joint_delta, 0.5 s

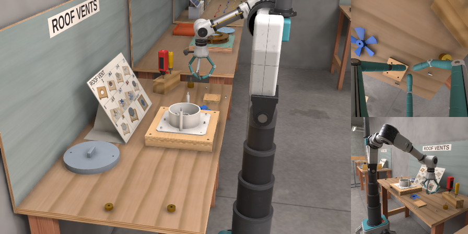R joints 68 97 -95 109 84 -64 104, 337 -617 77, 0 1 -100, -2 -100 -1, 20, tips 0 -16 168, 14 8 168, -14 8 168. Torso joints 477. Base. Camera 9 1378 850, 20 -88 -43, -97 -23 0

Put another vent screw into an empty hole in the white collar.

R476470473307580559338499t500501500i500500500m500500500 T497 B500500500
